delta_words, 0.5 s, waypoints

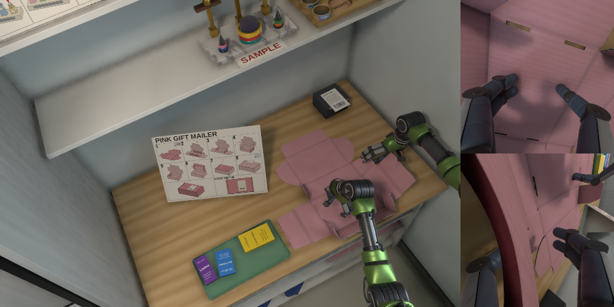R 371 1371 829, -72 68 -13, -66 -73 -17, 50, tips 0 -34 145, 12 33 146, -12 33 147. L 219 1391 649, 0 100 0, -57 0 82, 60, tips 0 39 146, 12 -38 147, -12 -38 147. Base. Camera 1411, -12 83 55, 99 14 0

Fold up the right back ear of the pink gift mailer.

R left 43 up 21 near 12 tipaway 6 ccw 10 tipright 11 open 1t500500500i500500500m500499500 L down 11 near 1 tipaway 0 close 1t500500499i500502501m500501501 B500500500
